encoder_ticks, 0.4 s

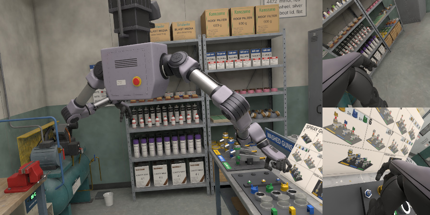R joints -39 50 98 12 -74 127, 184 -628 67, 1 2 -100, -25 -97 -3, 29, tips 16 16 108, 24 77 110, 5 44 74, -11 40 66, -27 37 59. L joints -15 48 137 28 -76 34, 400 362 282, 0 0 -100, -100 0 0, 96, tips 15 12 123, 26 -105 124, 5 -106 125, -16 -106 122, -40 -102 103. Torso joints 654. Base. Camera -1134 -683 583, 89 44 -13, 43 -90 -8
1602,2617,3159,2180,1209,3491,29,16,16,108,24,77,110,5,44,74,-11,40,66,-27,37,59,1872,2590,3608,2363,1181,2434,96,15,12,123,26,-105,124,5,-106,125,-16,-106,122,-40,-102,103,654,0,0,2048

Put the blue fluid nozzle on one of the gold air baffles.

1635,2583,3117,2166,1211,3471,29,16,16,108,24,77,110,5,44,74,-11,40,65,-27,37,59,1873,2589,3608,2362,1180,2433,96,15,12,123,26,-105,124,5,-106,125,-16,-106,122,-40,-102,103,654,0,0,2048
